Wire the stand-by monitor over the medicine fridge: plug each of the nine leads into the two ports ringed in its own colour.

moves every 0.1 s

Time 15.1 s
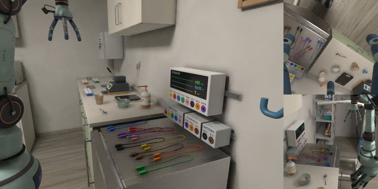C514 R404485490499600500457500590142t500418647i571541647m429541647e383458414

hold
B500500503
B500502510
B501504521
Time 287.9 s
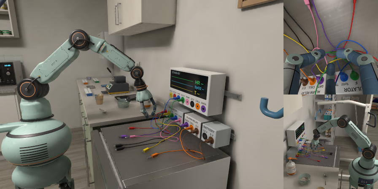C514 R510591500525597496549490586026t500479647i518511647m482511647e420487505

B439500500
B438500500
B439500500
R499500501 B442500500
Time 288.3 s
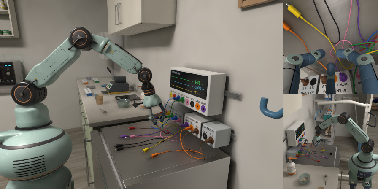C514 R521591472525597497549490586026t500479647i518511647m482511647e430487480

B449500500
B458500500
B469500500
B482500500
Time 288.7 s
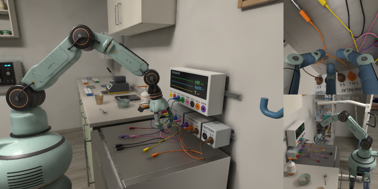C514 R528591456525597497549490586026t500479647i518511647m482511647e437487462

hold
hold
hold
hold
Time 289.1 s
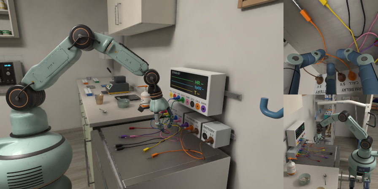C514 R527590456525597497549490586026t500479647i518511647m482511647e437487461

hold
hold
hold
R497501499496493504500
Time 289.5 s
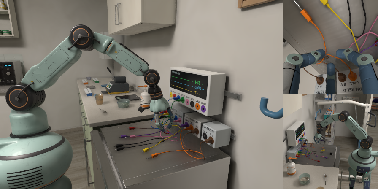C514 R527591456524597496548491587026t500479647i518511647m482511647e437487461

R494502497492485509500
R492503496490478514500
R490504496489474517500
R489504495489473519500
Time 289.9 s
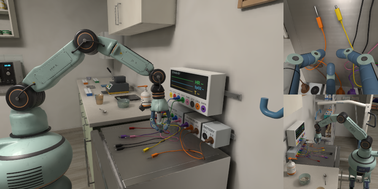C514 R523592454506599487515512598026t500479647i518511647m482511647e441491462

R489504495491473520500
R489504496493473520500
R489505496494473522500
R490505495496474522500
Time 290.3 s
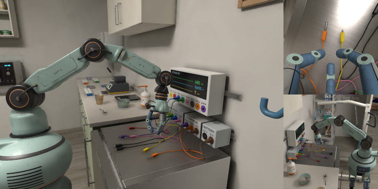C514 R517594451483595474469519593026t500479647i518511647m482511647e447500464

R490506495498475523500
R489507496499475524500
R489508496501475525500
R490509496502476525500
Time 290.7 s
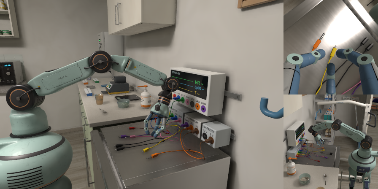C514 R512596449461585464432500574026t500479647i518511647m482511647e454513465

R490512496503478525500
R491517497504481524500
R494521498505484521500
R497525499504488517500
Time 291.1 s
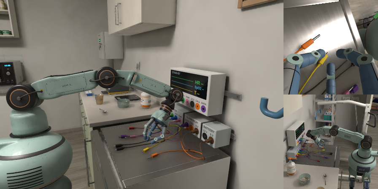C514 R509604448446572456419471552026t500479647i518511647m482511647e460531466

R499524499503492512500
R500516499
hold
R500500500500500500500
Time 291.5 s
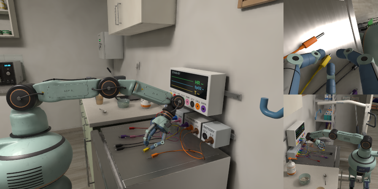C514 R509609447443568455420464547026t500479647i518511647m482511647e462543466

hold
hold
hold
R497505506501495498500t500501500i499499500m501499500
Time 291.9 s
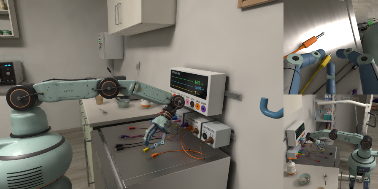C514 R509609447443569455419464546026t500479647i518511647m482511647e462543466

R494510511503491496500t500504499i495497498m505497498
R494512509503493497500t500501500i499500500m501500500
R498513504t500504499i495497498m505497498
R501510501t500504501i497499501m502499501
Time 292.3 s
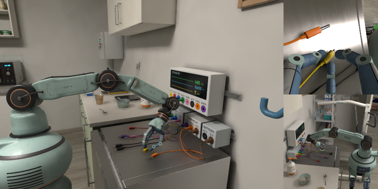C514 R507615451449572452415465538019t500482646i515509646m485509646e460535470

R502505501i497498501m503498501
Rt500504501i498499501m502499501
Rt500502500m500499500
Rt500503498i496498498m504497498
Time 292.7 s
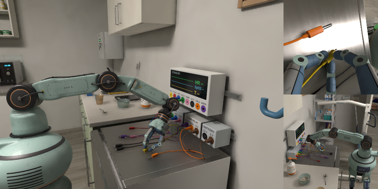C514 R507615451449572452415465538014t500486647i512507647m486509647e460537470

R500499500t500505497i494496496m507496496
R500493500
R500486500i497498498m505496497
R500483500m504495498
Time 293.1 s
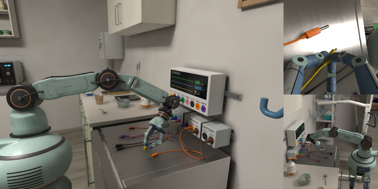C514 R507611451449572452414465538008t500487646i507504643m489509646e460534470

R500484500i500500501
R500490500m503494498
hold
hold
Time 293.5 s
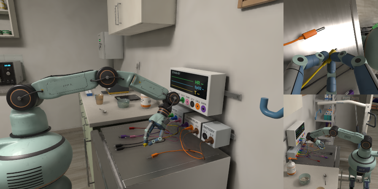C514 R507608451449572452414465538008t500487646i507504644m488509646e459531470

hold
R500486500498505494500
R501472501496511487500
R503468505494517481500i499499499m505494497
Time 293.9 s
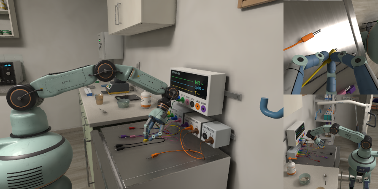C514 R508602451453575454415474546008t500487646i507504644m488508646e457524470

R506474509494522477500t500504499i499500500m504494498
R508479511495525475500
R509481513495527474500
R509484513496527475500
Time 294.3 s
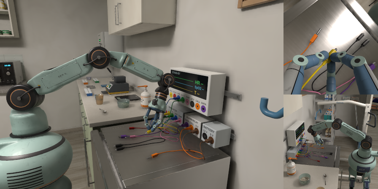C514 R512592457469587463439512578008t500487647i507504644m488508647e451509470

R509486513498527477500t500505497i499499499m505494496
R510486513500529477500t500504498i500500499m504494497
R509487513502529478500
R509486513503530479500i501500500
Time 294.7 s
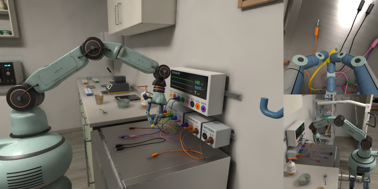C514 R516586463486595473485525596007t500487646i506504643m488508646e445498470

R509486514504530480500
R509487514505530481500
R509488513506530481500
R508490511507526485500t500505498i499500500m504493497
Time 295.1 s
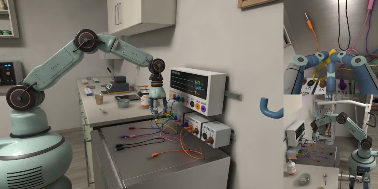C514 R521581469504598483534515593008t500487646i507504643m488508646e438490470

R506491509507521488500t500506497i498499499m506492496
R504495505504512493500i499500500m504493497
R501499501501504498500t500504498i501500500m503494497
R500500500i501501501
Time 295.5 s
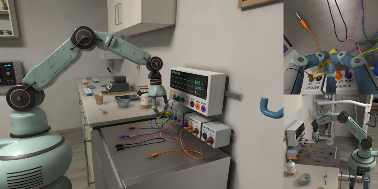C514 R522579471510599486549507587007t500487646i506503643m488508646e436487470

hold
B501500500
B509500500
B524500500
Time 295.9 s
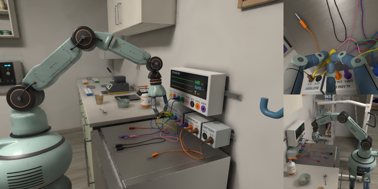C514 R522579471510599487549507587008t500487646i507504644m488508646e435487471

B539500500
B549500500
B553500500
B550500500
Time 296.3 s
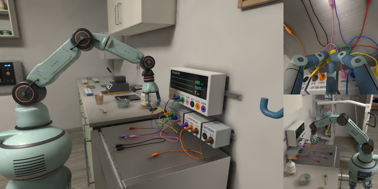C514 R513579493510599486549507587008t500487646i507504644m487508646e428487490

B543500500
B529500500
B512500500
hold
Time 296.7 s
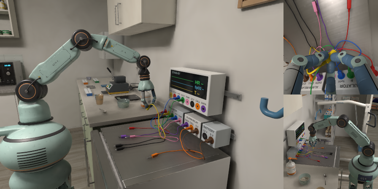C514 R509579504510599486549508587008t500487646i507504644m487508646e423487502

hold
hold
hold
hold
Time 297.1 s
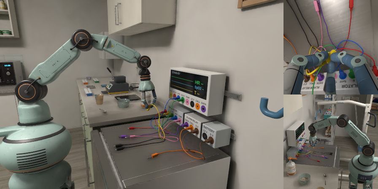C514 R510579502510599486549507587008t500487646i507504644m487508646e423487502

hold
hold
hold
hold
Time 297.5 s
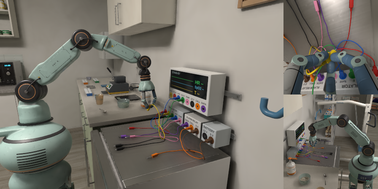C514 R510579502510599486549507587008t500487646i507504644m487508646e423487502

hold
R503497503503508496500
R505493508506518491500
R506490511510525488500
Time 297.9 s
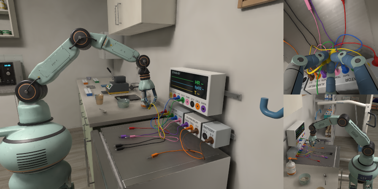C514 R511577505516598490564498577008t500487646i507504644m487508646e421485502

R508489512512528487500
R509488513514530487500
R509488514516530488500t500505498i499499499m505494497
R509489513517530489500t500506497i498498498m507493496
